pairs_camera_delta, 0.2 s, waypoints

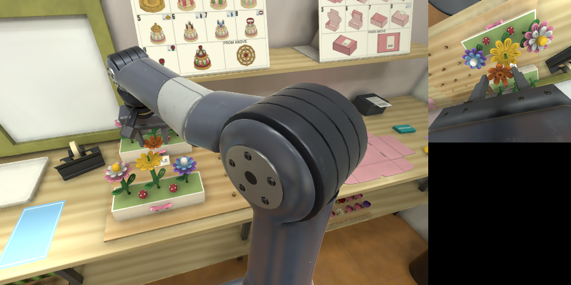R -168 -5 566, -5 60 80, -98 12 -15, 54. Base. Head -14 41. Camera 634, 0 -75 -66

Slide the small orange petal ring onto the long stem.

position x=-3 y=+3 z=-2 grip=-4 | base forward=+0 left=+0 turn_left=+0.0
